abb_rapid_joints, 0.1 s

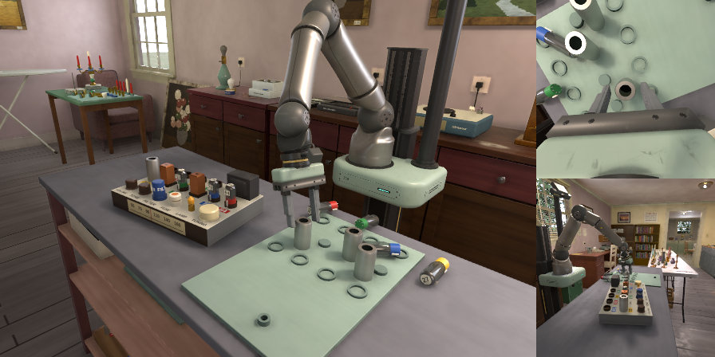R joints 22 37 38 105 -10 36 124, 561 129 81, 9 30 -95, 95 -32 0, 54. Torso joints 476. Base. Camera 1120 555 460, -67 -65 -37, -70 71 2
MoveAbsJ [21.8,37.2,38.0,105.5,-9.7,35.6,124.4], vmax, fine, tool0;
g_MoveTo 54.2;
Set_torso [475.6];
Set_base [0.0,0.0,0.0];

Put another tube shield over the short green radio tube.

MoveAbsJ [20.8,38.6,36.8,106.0,-10.2,33.6,124.4], vmax, fine, tool0;
Set_base [0.0,0.1,0.0];
